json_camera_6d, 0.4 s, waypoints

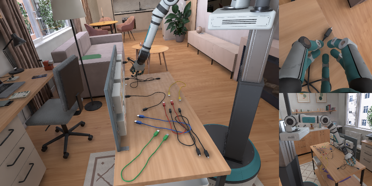R -32 -175 1470, -26 46 85, 94 -7 33, 25, tips 0 -20 146, 19 -6 147, 12 17 147, -12 17 147, -20 -7 147. Base. Camera 1410, -9 -87 -48
{"arm": {"position": [-0.032, -0.175, 1.470], "rotation": [-0.214, -0.884, 0.415, 0.941, -0.072, 0.332], "gripper": 0.025, "thumb": [0.000, -0.020, 0.146], "index": [0.019, -0.006, 0.147], "middle": [0.012, 0.017, 0.147], "ring": [-0.012, 0.017, 0.147], "little": [-0.020, -0.007, 0.147]}, "base": [0.000, 0.000, 0.000]}

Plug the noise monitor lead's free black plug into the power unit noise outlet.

{"arm": {"position": [-0.056, -0.161, 1.520], "rotation": [-0.148, -0.891, 0.430, 0.964, -0.033, 0.264], "gripper": 0.025, "thumb": [0.000, -0.020, 0.146], "index": [0.019, -0.007, 0.146], "middle": [0.012, 0.017, 0.147], "ring": [-0.013, 0.017, 0.147], "little": [-0.019, -0.007, 0.146]}, "base": [0.000, 0.000, 0.000]}
